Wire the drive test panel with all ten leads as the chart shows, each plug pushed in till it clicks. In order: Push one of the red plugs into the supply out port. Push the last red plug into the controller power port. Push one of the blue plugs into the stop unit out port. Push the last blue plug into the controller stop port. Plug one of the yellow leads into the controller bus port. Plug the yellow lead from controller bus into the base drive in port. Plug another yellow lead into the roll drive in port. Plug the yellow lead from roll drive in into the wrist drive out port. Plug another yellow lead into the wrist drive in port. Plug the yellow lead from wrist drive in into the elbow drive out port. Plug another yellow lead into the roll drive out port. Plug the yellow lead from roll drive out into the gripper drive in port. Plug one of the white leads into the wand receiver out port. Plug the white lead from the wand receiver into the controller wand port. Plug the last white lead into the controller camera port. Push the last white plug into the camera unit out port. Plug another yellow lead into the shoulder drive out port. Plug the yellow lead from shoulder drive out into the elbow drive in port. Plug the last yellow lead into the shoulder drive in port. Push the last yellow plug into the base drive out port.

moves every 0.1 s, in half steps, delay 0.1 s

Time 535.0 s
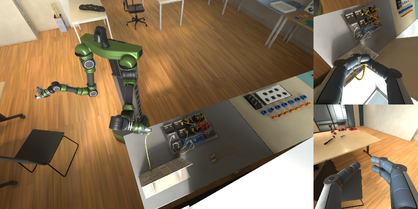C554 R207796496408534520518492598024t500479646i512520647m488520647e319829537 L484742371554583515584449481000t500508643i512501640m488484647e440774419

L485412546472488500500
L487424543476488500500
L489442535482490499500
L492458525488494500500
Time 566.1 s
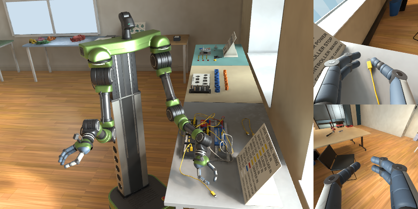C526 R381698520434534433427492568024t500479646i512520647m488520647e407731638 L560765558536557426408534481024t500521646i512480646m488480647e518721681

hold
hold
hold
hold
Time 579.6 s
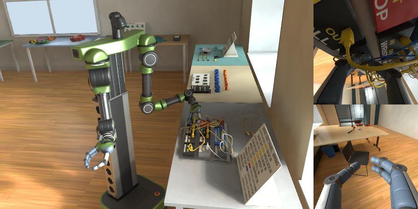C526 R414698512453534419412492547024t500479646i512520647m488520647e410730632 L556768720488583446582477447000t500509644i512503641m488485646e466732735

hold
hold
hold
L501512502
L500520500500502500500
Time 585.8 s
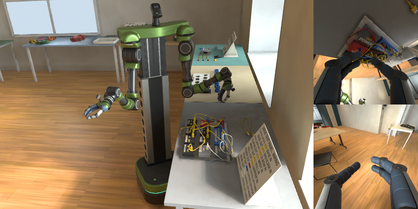C526 R382697638419534453447492585024t500479646i512520647m488520647e437730743 L614737754462583459543477413024t500521645i512480646m488480646e550733801

hold
hold
hold
hold
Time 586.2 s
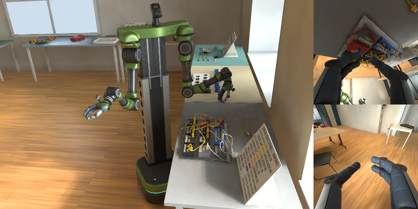C526 R381698638419534453448492585024t500479646i512520647m488520647e438730744 L614737752462583460543477413024t500521645i512480646m488480646e551733802

hold
hold
hold
hold
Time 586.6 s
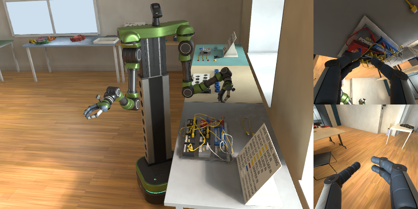C526 R381697639419534453448492585024t500479646i512520647m488520647e438730744 L614737753462583460543477413024t500521645i512480646m488480646e551733802

L501500497503504497500
L506502493504510494500
L515506483511522489500
L522512474515532483500
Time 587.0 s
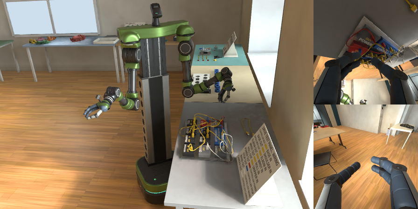C526 R381698638419534453448492585024t500479646i512520647m488520647e438730744 L614737752463585462540478411024t500521645i512480646m488480646e552733802

L528516464519542477500
L531518459520548470500
L532518456520552466500
L533520454519554464500
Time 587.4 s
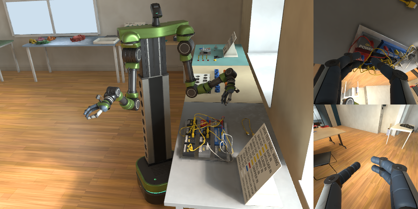C526 R381698638419534453448492585024t500479646i512520647m488520647e438730744 L619740747467592479517484403024t500521645i512480646m488480646e560732799

L531520455517556463500
L531520455512556462500
L531520455509556459500
L529522455506556458500
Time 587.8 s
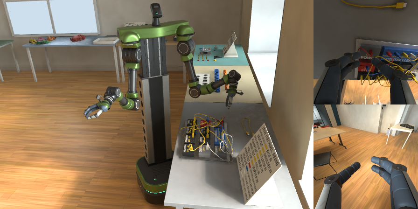C526 R381698638419534453448492585024t500479646i512520647m488520647e438730744 L624744740483598495485493401024t500521645i512480646m488480646e567730793

L529522455502556458500
L527522456500556459500
L528522458496556458500
L529524460494556459500
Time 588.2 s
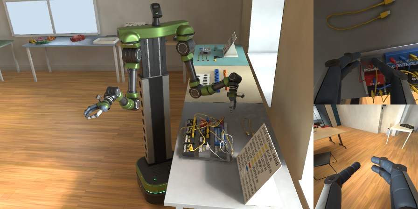C526 R381698638419534453448492585024t500479646i512520647m488520647e438730744 L629747733504600499455501411024t500521645i512480646m488480646e569729790

L529524460491556458500
L528524462487556460500
L528524462484556461500
L528524464482556462500
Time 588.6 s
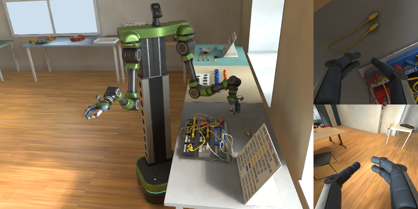C526 R381698638419534453448492585024t500479646i512520647m488520647e438730744 L634751726525596490431510428024t500521645i512480646m488480646e567730789

L530524463478556464500
L531524465477556466500
L531526465473556468500
L532526467472556468500
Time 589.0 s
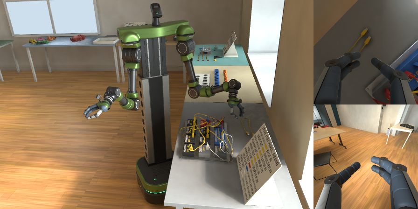C526 R381698638419534453448492585024t500479646i512520647m488520647e438730744 L640755720537588470415518450024t500521645i512480646m488480646e566730790

L532528467469556472500
L532526467468556475500
L534526468465556478500
L534528468463556479500
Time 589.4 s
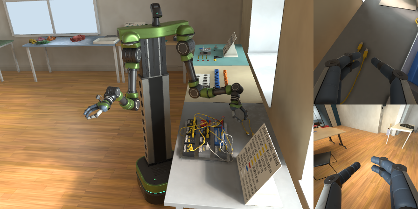C526 R381698638419534453448492585024t500479646i512520647m488520647e438730744 L645759714536576445407526474024t500521645i512480646m488480646e567730791

L533532471464558482500
L531534476469558487500
L525536483477556492500
L517534489483550496500
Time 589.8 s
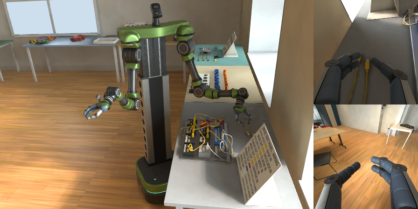C526 R381698638419534453448492585024t500479646i512520647m488520647e438730744 L650764708521561423405531498024t500521645i512480646m488480646e575728789

L511530495490540498500
L504522498496530500500
hold
L499504503500510500500
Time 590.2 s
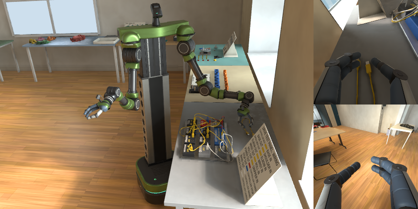C526 R381697638419534453448492585024t500479646i512520647m488520647e438730744 L651769707504556417407533517024t500521645i512480646m488480646e586723785

L499500503
hold
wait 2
L502508504
L502520506502498499500
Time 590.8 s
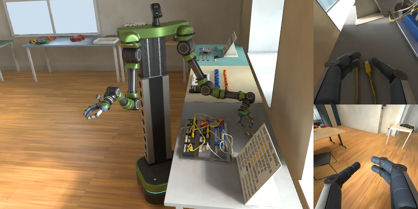C526 R381698638419534453448492585024t500479646i512520647m488520647e438730744 L651770707502556417408533520024t500521645i512480646m488480646e588722785

L506536508
L506548510502496499500
L506552510
L506550508t500497500i500502500m500503500
